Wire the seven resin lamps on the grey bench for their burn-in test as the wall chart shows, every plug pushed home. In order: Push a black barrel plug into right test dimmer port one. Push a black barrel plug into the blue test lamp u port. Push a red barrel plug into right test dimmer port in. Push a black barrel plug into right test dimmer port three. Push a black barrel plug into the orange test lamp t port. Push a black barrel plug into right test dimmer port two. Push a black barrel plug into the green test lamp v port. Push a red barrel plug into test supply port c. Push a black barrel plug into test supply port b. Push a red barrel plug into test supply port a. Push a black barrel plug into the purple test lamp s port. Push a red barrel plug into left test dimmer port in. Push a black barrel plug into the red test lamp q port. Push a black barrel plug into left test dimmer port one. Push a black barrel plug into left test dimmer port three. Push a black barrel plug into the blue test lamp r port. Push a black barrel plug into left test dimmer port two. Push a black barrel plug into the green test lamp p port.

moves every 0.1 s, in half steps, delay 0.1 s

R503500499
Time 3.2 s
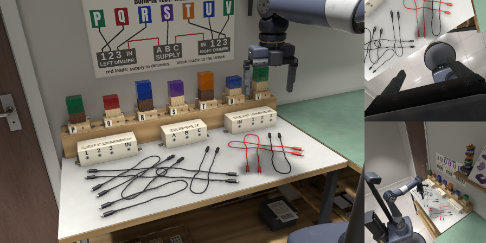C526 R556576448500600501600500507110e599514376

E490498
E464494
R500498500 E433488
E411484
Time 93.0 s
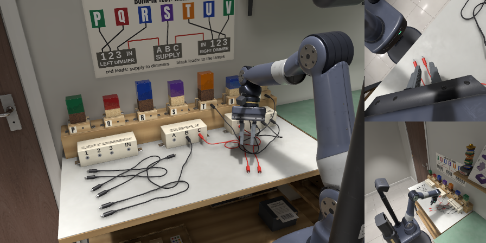C526 R549633473492591459402500519024e581545425

R509500493500486500500
hold
hold
R500500500
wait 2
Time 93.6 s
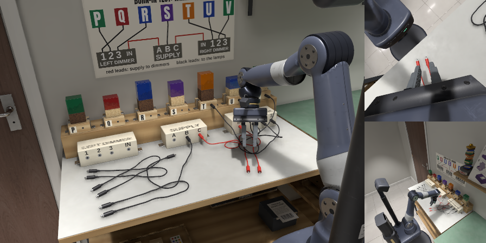C526 R550633472495591459401500513024e580545425

R500500500
hold
R500500500
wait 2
R500516494
R499536491500502500500
R500552487
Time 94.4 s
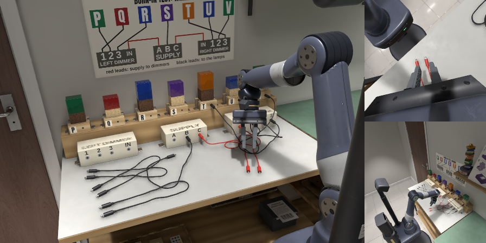C526 R549637472494591459401500513024e580545426

R499562485500502500500
R498560487500502500500
R501552492
R501538496
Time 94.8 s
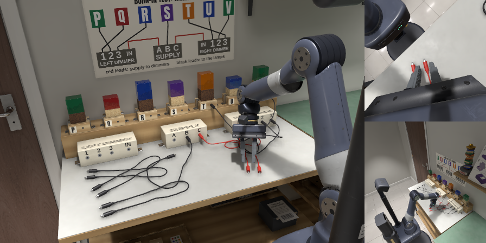C526 R549650469494591458401500514024e578548430

R501526498502500501476
R501512498
hold
hold
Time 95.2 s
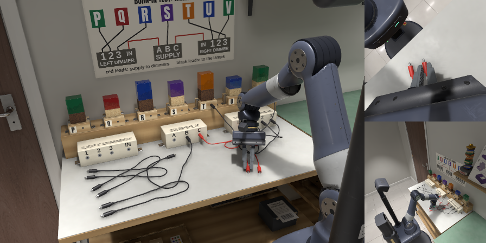C526 R549654469494591459401500514011e577549432

R500496500500502500500
R500476500500504500500
R497454503500508500500
R484444509500526500500
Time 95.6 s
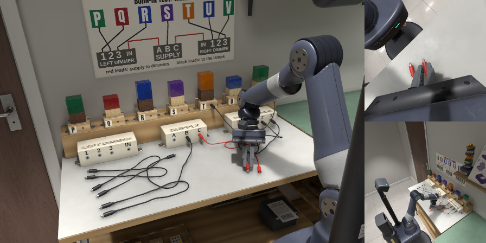C526 R549649470493591459402500517011e578547429

R473444518500546500500
R464448526499560502500
R459456528499566502500
R455466527500568500500
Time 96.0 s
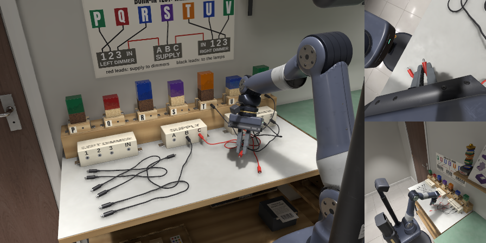C526 R541638475477591466417499555011e581545425

R453472526500570500500
R451480525500568500500
R449488525499568502500
R447494524501568503500
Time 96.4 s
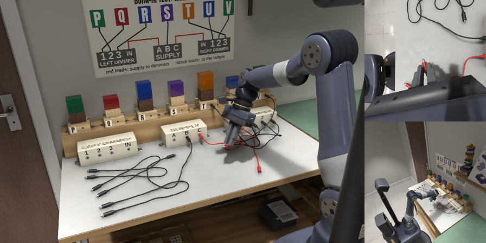C526 R530634480462591481455500590011e581543421

R447498524500568500500
R447498524500570500500
R449498525502568501500
R450498523502568501500
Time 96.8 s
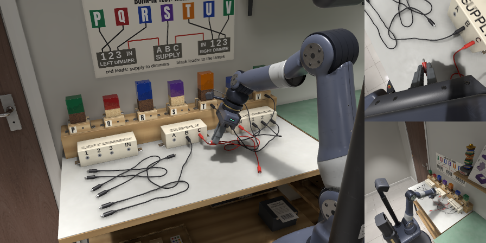C526 R518633486458591503505499600011e579543418

R450500523500570500500
R447504524500570500500
R447508526502568501500
R444510527502570501500
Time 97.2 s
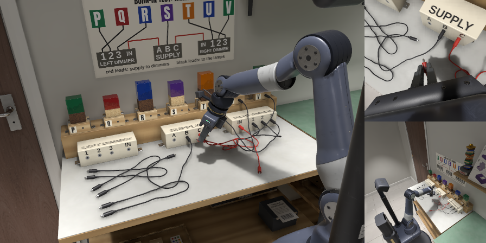C526 R507634491465591524554499584011e573544418

R442514527499570502500
R438520527499570502500
R439524530501566503500
R447532537502554501500
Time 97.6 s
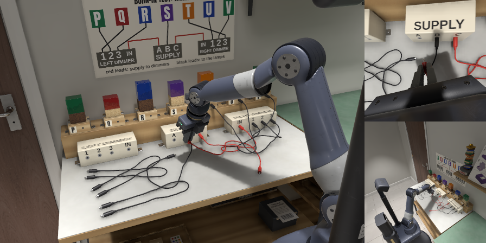C526 R493639498480590538588500548011e560550423

R459536545500536500500
R475532542499518502500
R488522530
R497508514
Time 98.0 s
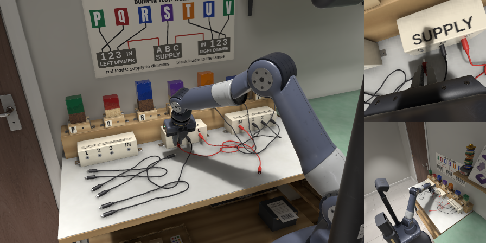C526 R486645506486590540595500532011e551558430

hold
hold
R504498499500502500500
hold
R503498499
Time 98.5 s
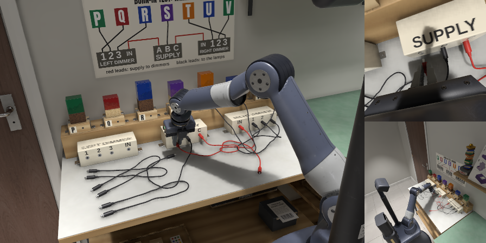C526 R486646507486590540595500532011e551558430

hold
hold
R503496499
R503494497
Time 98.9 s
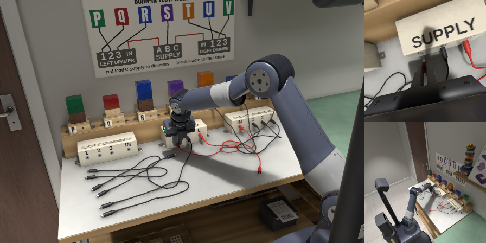C526 R486646507486590540595500532011e551558430

hold
hold
hold
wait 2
R499500510498500499500
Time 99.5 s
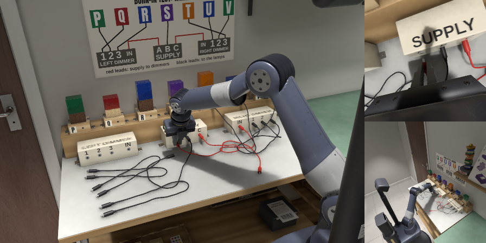C526 R487645506486590540595500532011e551558430

R497500522496498499500
R495500526
R495498521
R495496521
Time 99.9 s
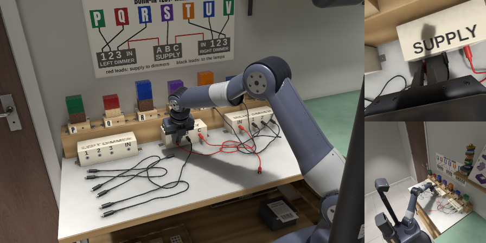C526 R485646510487591538595500533011e549561434

R494498523
R495498521
R498498512
R501498504
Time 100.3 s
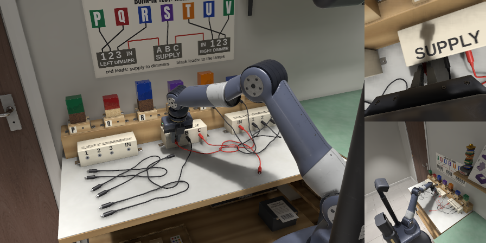C526 R485646512487592537595500532011e548563435

R503498497
R506498496
hold
hold
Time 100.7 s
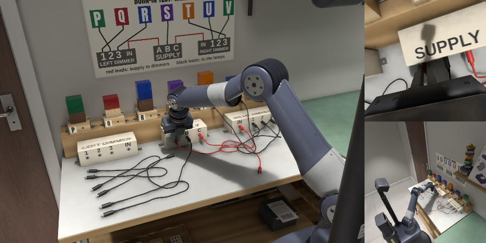C526 R485646512486591539594500533011e549562434

R506496496500502500513
hold
hold
hold
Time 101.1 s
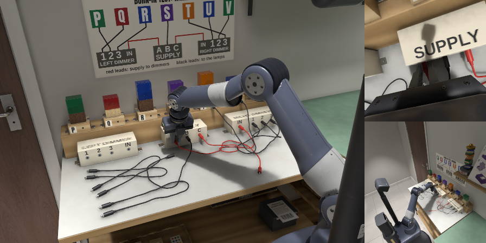C526 R485646512486591539595501532024e549561434

R501496498
R503476492
R505454485500506500500
R500440475500524500500
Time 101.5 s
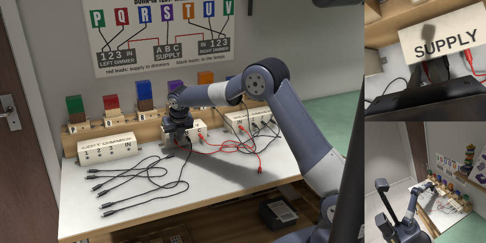C526 R485642511487591539595500531024e550560432

R491438470502546501500
R486448468502564501500
R485466469500572500500
R485484469500576500500
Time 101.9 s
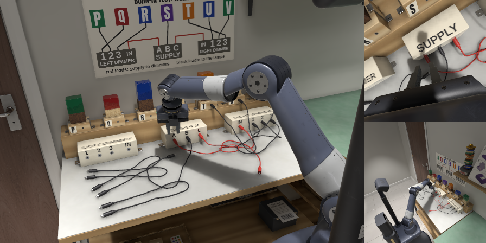C526 R483631504501591542600501495024e545561428

R483494469500578500500
R484502471503578499500
R486506474503576499500
R487512476500568500500
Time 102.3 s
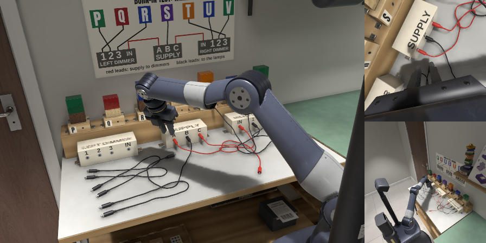C526 R479630498524591534580501440024e533574431

R490514480500560500500
R494512485500544500500
R497508490500528500500
R502502494500514500500
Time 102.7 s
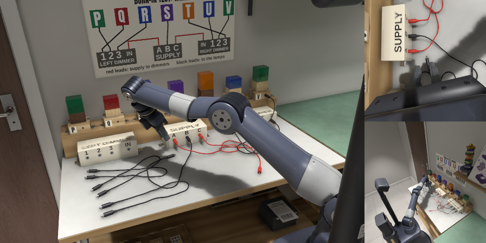C526 R477633494535591522551501414024e526587435

hold
hold
hold
R506516502
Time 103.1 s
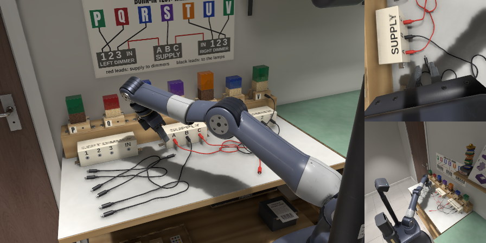C526 R477633494536591521548501412024e525588435

R511534506
R514548507500498500500
R516556508
R514558507
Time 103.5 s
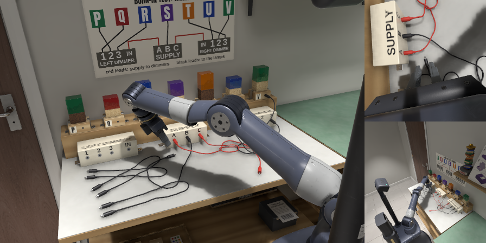C526 R478642495536591521549501413024e527586436

R511550506
R508538503
R504526499500500500476
R503512499
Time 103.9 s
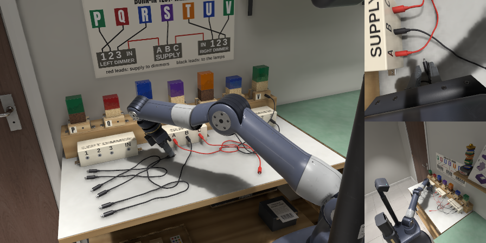C526 R480652497536591521549501413024e527586436

hold
hold
R503498499
hold
